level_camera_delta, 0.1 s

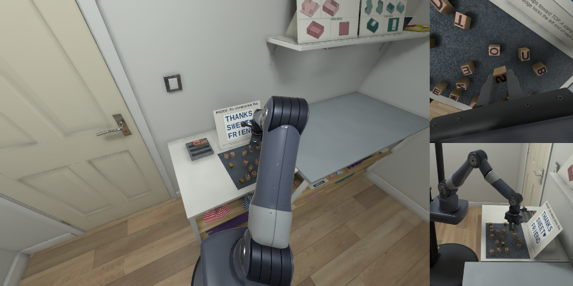R 226 624 590, 0 100 1, 34 -1 94, 21. Base. Camera 702, 0 70 71, 100 0 0

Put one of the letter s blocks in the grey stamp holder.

R443488510500533501479 B500500500
